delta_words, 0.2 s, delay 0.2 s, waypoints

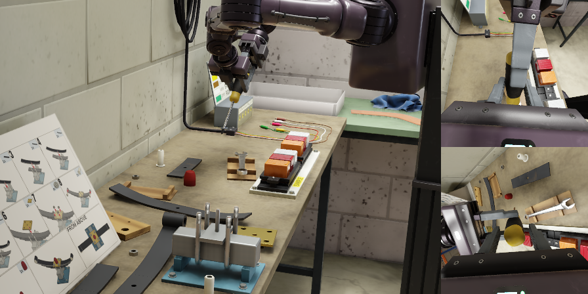R 81 345 2123, -28 75 -59, 32 66 68, 55. L 69 369 2104, 30 71 64, 91 0 -43, 36. Base. Camera 609, 1 25 97, 100 -5 0

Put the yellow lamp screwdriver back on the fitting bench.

R right 14 up 36 away 28 tipaway 0 L up 1 tipaway 0 close 7 B500500500
